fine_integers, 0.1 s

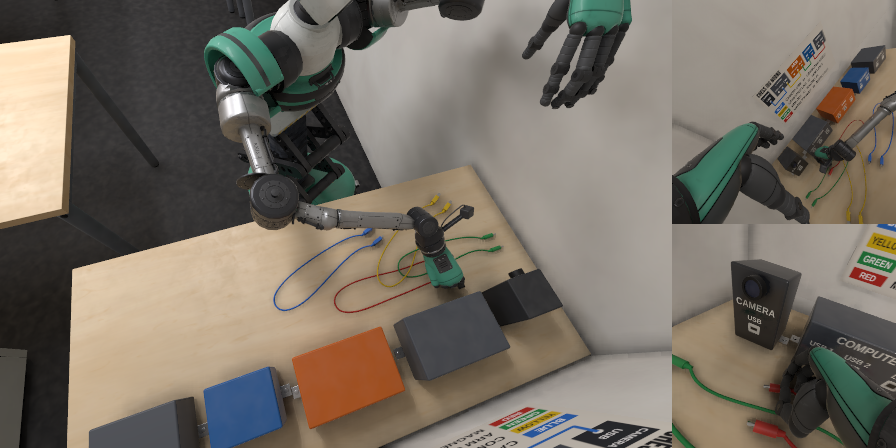R 726 -129 745, 22 32 -92, 88 -47 4, 0, tips 17 40 104, 20 51 106, 6 43 67, -10 40 59, -21 40 53. L 594 -11 1220, 4 -7 -100, -61 79 -8, 96, tips 15 12 123, 21 -106 124, 4 -106 125, -13 -107 122, -28 -104 102. Base. Camera 616 -536 1516, -25 37 -90, 75 66 6
72635,-12892,74500,-25040,-15157,-5332,0,1705,4018,10408,2036,5051,10593,640,4316,6682,-960,4047,5937,-2132,4008,5343,59414,-1090,121986,-10168,29517,-1242,9600,1505,1200,12308,2110,-10567,12423,400,-10621,12530,-1254,-10690,12154,-2815,-10437,10222,0,0,0

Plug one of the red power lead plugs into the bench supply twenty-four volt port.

73013,-12848,74446,-25058,-15139,-5267,0,1805,4218,10408,1936,4851,10593,640,4316,7182,-960,4047,6337,-2132,3908,5743,59475,-1106,121960,-10171,29521,-1238,9600,1505,1200,12308,2110,-10567,12423,400,-10620,12530,-1254,-10690,12154,-2815,-10437,10222,-25,-17,3
